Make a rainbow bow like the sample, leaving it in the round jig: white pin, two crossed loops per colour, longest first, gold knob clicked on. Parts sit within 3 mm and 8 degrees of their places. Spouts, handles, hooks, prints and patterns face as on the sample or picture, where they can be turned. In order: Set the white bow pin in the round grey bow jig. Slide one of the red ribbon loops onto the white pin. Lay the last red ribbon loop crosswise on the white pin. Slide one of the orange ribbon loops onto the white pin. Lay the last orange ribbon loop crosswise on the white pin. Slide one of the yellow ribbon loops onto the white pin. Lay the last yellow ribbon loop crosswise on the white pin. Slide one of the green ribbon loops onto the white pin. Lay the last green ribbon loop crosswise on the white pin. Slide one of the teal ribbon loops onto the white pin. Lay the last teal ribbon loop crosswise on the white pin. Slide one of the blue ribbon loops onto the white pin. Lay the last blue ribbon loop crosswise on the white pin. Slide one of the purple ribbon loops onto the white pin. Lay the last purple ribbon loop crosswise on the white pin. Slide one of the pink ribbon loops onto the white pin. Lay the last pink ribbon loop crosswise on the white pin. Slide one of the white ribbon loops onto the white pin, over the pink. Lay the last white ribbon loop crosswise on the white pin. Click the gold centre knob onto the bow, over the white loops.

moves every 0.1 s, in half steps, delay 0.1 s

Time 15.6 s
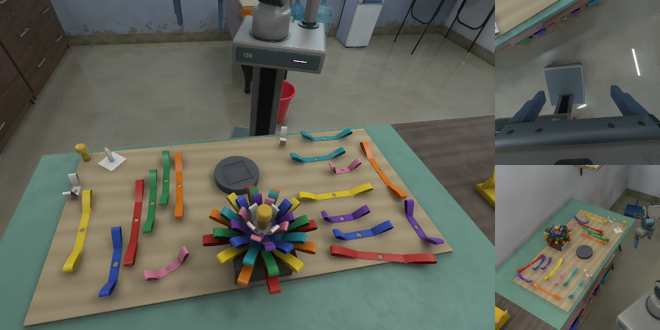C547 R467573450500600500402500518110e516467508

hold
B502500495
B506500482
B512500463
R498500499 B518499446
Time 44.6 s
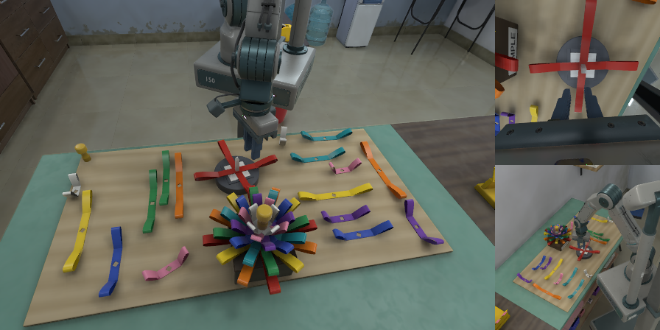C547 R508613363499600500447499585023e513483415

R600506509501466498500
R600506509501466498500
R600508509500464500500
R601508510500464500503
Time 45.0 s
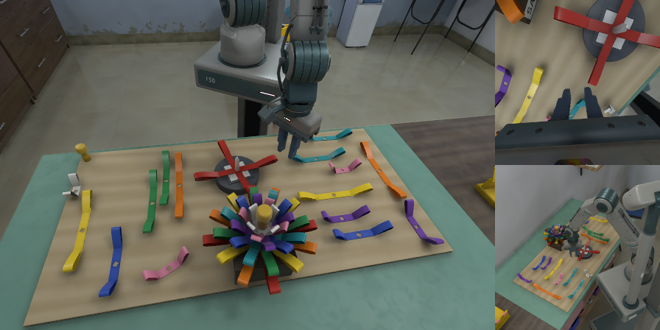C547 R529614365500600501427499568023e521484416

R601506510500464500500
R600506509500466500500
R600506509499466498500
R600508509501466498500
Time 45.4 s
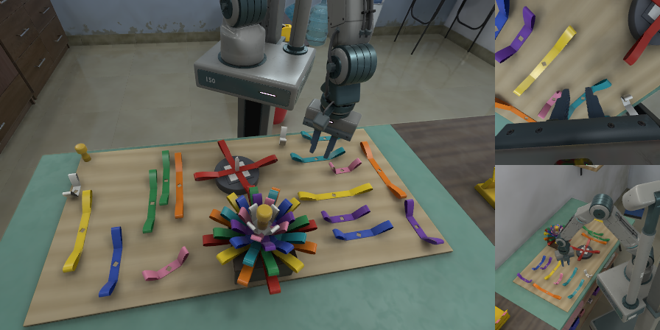C547 R551616367499600500412499547026e531487417

R600508509500464500500
R601508510500464500500
R600508509500464500500
R598512509501466498500
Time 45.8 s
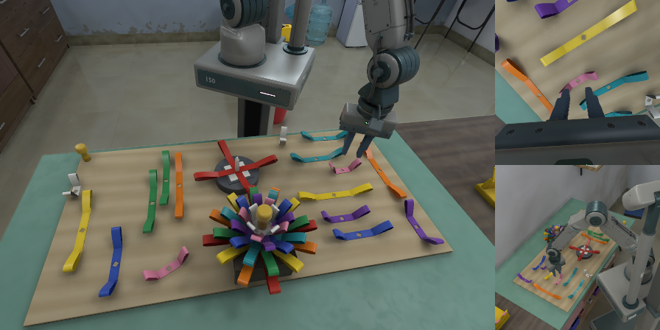C547 R572617369499600500403499522026e540492417

R589518508499466498500
R579522507498464499500
R557524505500464500500
R537526503501468498500
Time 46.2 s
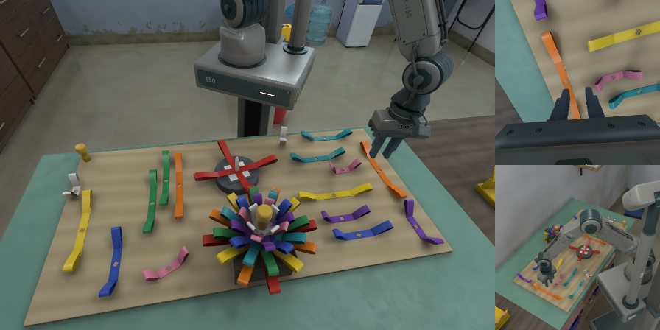C547 R591621371499600500400499496026e549499415

R516516501501480498500
R504506501
hold
hold
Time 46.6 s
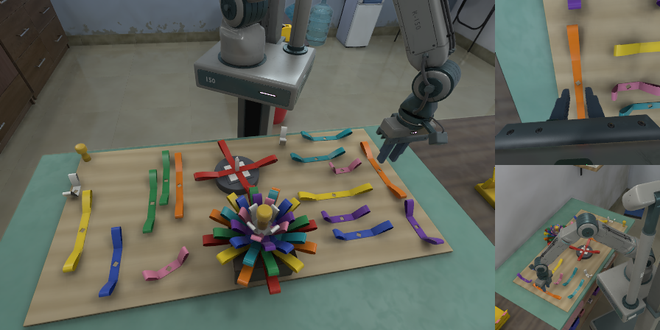C547 R596625371500600500402500481026e551503413

R498518499
R498536499
R499544498
R499540498498498499500
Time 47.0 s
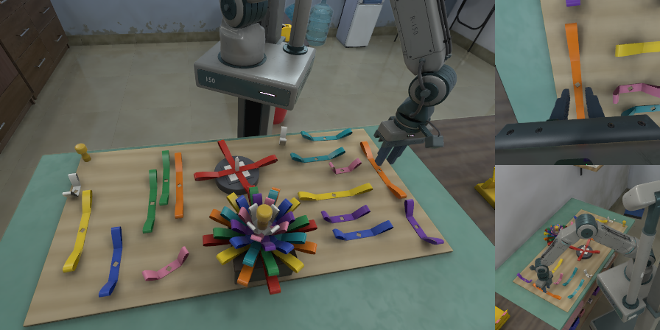C547 R596629371500600500402500481026e552505412

R500528500
R499518502500500500500
R500508500
hold
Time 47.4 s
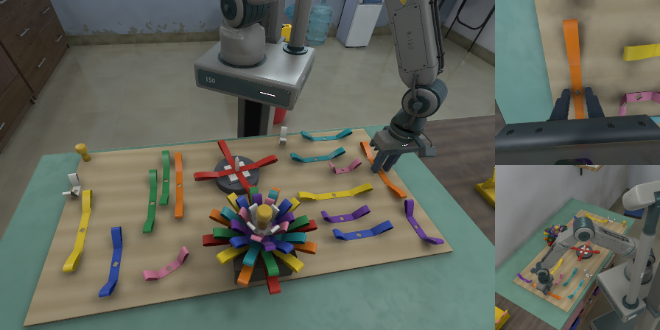C547 R596635371500600500402500480026e554509410

hold
R499500502500500500487
hold
R500500500
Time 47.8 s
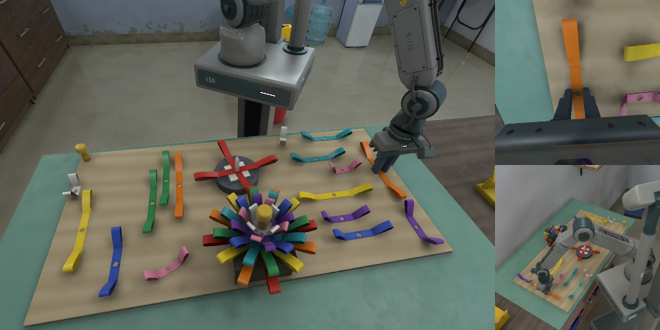C547 R596635371500600500402500480017e554509410

hold
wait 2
R496478501500502500500
R490456499500504500500
R466440496500506500500
